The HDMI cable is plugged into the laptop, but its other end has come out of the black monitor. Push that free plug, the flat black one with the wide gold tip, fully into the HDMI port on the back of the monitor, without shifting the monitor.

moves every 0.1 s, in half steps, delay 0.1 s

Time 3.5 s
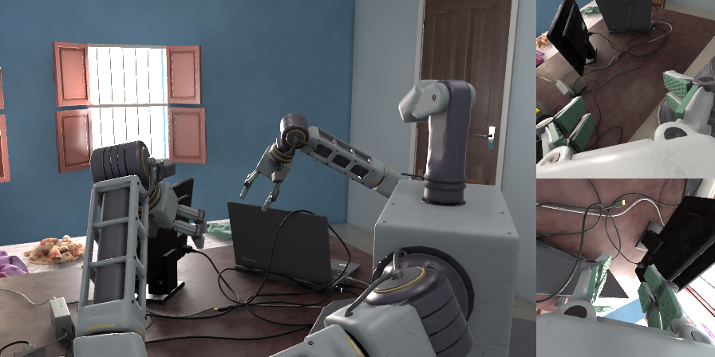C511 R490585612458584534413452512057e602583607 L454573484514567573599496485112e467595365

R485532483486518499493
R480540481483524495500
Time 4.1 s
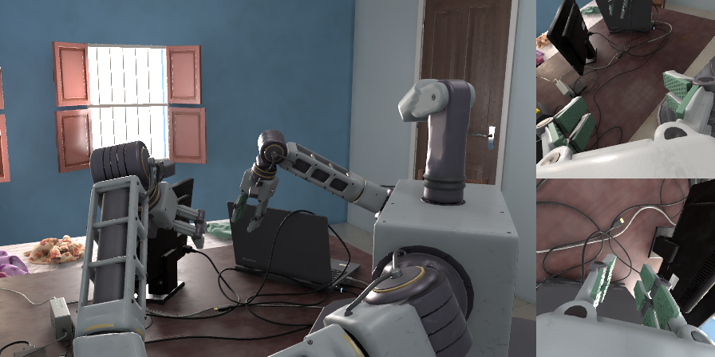C511 R482601606472592525420463546035e588593606 L454573484514567573599496485112e467595365

R478556480478530496494e465518495 L503496497
R479556483480530496500e464524492
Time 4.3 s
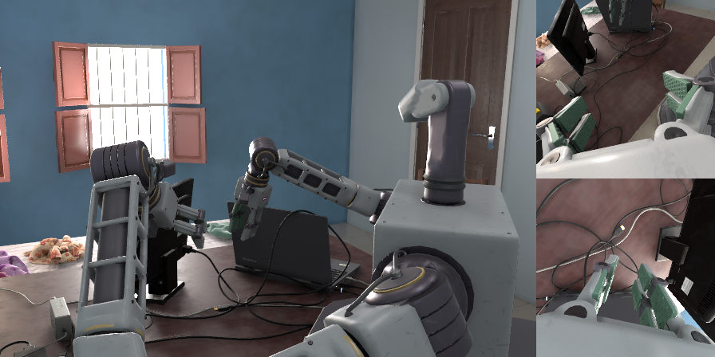C511 R479608604476595520425469558028e584594606 L454572484514567573599496485112e467595365

R481558484478530496500e461530489
R482560486479532494500
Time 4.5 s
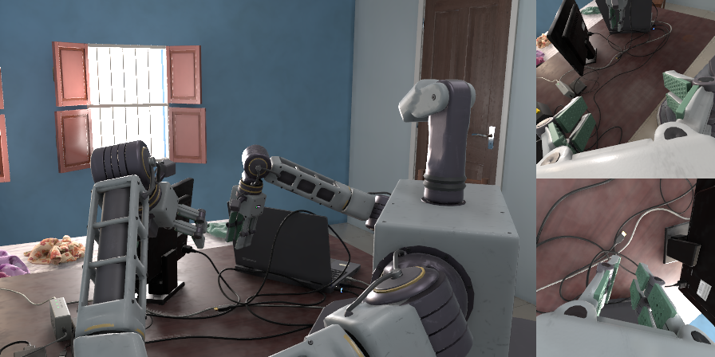C511 R477614603480597515432475569029e581597605 L454573484514567573599496485112e467595365

R483558489479532494500
R485560490478530496500
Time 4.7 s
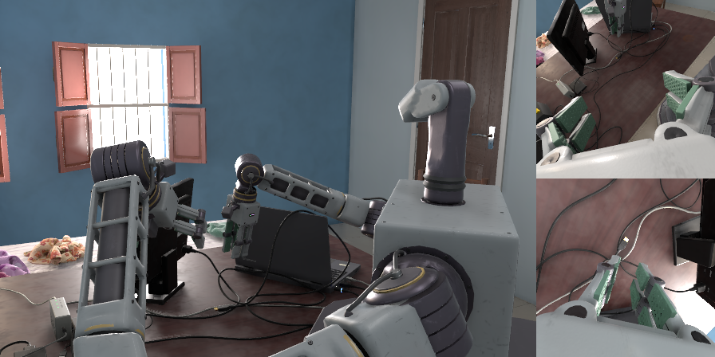C511 R475621602484598509440483578029e578601604 L454572484514567573599496485112e467595365

R486560492478530496500
R491562496480532496500
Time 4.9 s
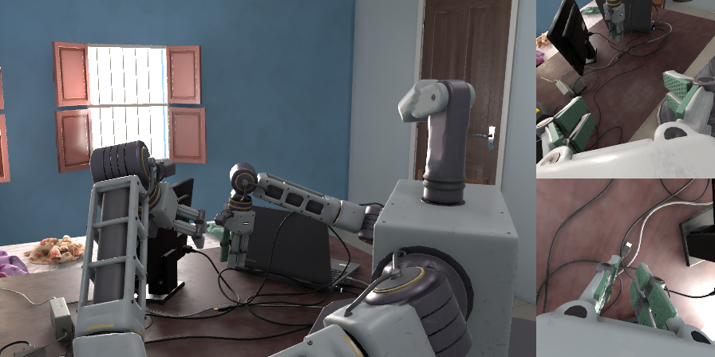C511 R473628601487599502449491586029e576604602 L454572484514567573599496485112e467595365

R494564500482528497500
R496570505490516498500
